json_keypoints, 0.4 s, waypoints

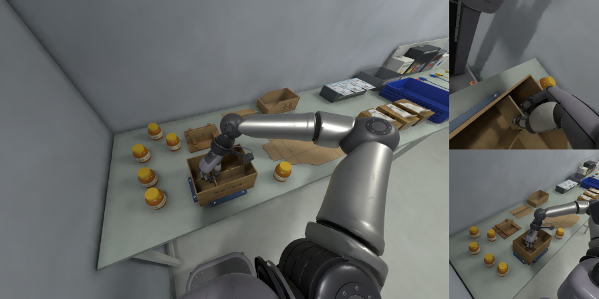R 381 -70 899, -5 -10 -99, -18 98 -9, 0, tips 13 33 105, 17 46 105, 4 44 103, -8 34 56. Base. Camera 124 -26 1355, 62 -20 -76, -31 -95 0
{"arm": {"points": [387.1, -57.8, 1018.7, 382.9, -79.3, 900.3, 379.4, -59.7, 898.5], "thumb": [12.6, 33.4, 104.7], "index": [17.5, 45.9, 104.9], "middle": [4.1, 44.0, 102.9], "ring": [-8.3, 33.9, 55.5]}, "base": [0.0, 0.0, 0.000]}

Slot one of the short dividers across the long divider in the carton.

{"arm": {"points": [386.1, -58.4, 988.0, 382.6, -79.8, 869.5, 379.0, -59.8, 867.8], "thumb": [12.0, 40.9, 102.4], "index": [17.2, 43.1, 103.7], "middle": [4.0, 40.4, 100.9], "ring": [-8.6, 34.0, 55.1]}, "base": [-0.4, 0.2, 0.000]}
